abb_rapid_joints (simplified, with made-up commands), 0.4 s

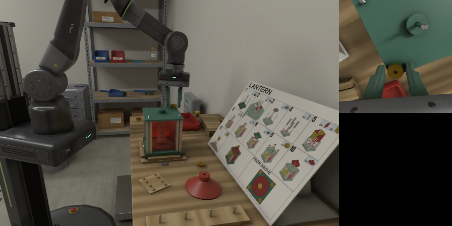R joints -22 32 90 0 58 106, 516 118 171, 0 0 -100, -99 -11 0, 32. Torso joints 479. Base. Camera 688 -660 406, -22 92 -32, 97 24 3
MoveAbsJ [-22.3,32.4,89.8,0.1,58.0,105.8], v10, fine, tool0;
g_MoveTo 32.0;
Set_torso [479.2];
Set_base [0.0,0.0,0.0];

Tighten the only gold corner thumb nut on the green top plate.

MoveAbsJ [-22.3,32.5,89.7,0.2,58.0,54.8], v10, fine, tool0;
Set_base [-0.1,0.0,0.0];
